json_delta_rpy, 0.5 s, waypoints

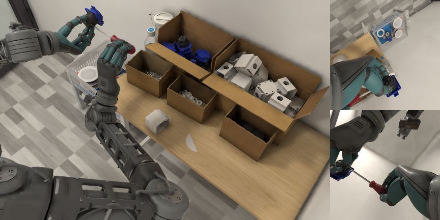R 508 -64 1014, 96 12 24, -25 4 97, 18, tips 15 31 123, 21 64 125, 4 64 124, -12 62 121. L 505 90 1021, 98 8 18, -18 0 98, 27, tips 17 -25 124, 24 -68 125, 6 -67 125, -11 -44 56. Base. Camera 91 -573 1579, 46 39 -80, 65 -76 0

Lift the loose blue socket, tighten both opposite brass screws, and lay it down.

{"right": {"position": {"x": -2.9, "y": 1.3, "z": 1.9}, "rotation": {"roll": -0.3, "pitch": 20.3, "yaw": -0.4}, "grip": 0.03, "thumb": {"thumb_x": 1.6, "thumb_y": 27.9, "thumb_z": -11.9}, "index": {"index_x": -0.6, "index_y": -19.5, "index_z": -7.3}, "middle": {"middle_x": 0.2, "middle_y": -5.7, "middle_z": -2.3}, "ring": {"ring_x": 0.3, "ring_y": -3.5, "ring_z": -1.6}}, "left": {"position": {"x": 1.1, "y": -2.0, "z": -0.3}, "rotation": {"roll": -0.1, "pitch": -18.0, "yaw": -0.4}, "grip": 0.13, "thumb": {"thumb_x": -1.4, "thumb_y": -24.3, "thumb_z": -7.7}, "index": {"index_x": -2.0, "index_y": 13.3, "index_z": -3.5}, "middle": {"middle_x": 0.1, "middle_y": 10.6, "middle_z": -3.6}, "ring": {"ring_x": 0.0, "ring_y": -0.1, "ring_z": 0.0}}, "base": {"forward": -0.1, "left": 0.0, "turn_left": 0.0}}
